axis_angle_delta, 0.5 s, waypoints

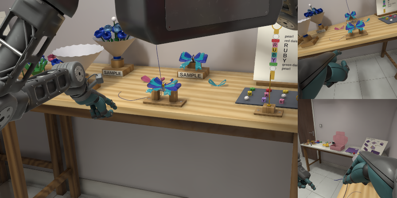R 529 -177 1087, -23 51 -83, 71 67 21, 0, tips 15 44 126, 17 53 126, 6 44 69, -10 41 60. L 358 96 833, -24 -19 -95, -81 57 9, 0, tips 30 -82 89, 28 -146 94, 5 -41 64, -10 -38 59. Base. Camera -772 504 1348, 84 -41 -34, -46 -89 -6

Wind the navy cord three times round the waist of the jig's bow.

right position: 0.0 0.0 0.6; thumb: 0.1 0.8 -0.2; index: 0.1 -0.7 -0.2; middle: 0.0 0.0 -0.1; ring: 0.0 0.0 0.1
left position: 0.0 0.1 -0.1; gripper: 0.1; thumb: 0.0 -0.1 -0.1; index: 0.0 -0.1 -0.1; middle: 0.0 0.1 0.0; ring: 0.0 0.0 0.1
base: 0.0 0.0 0.0
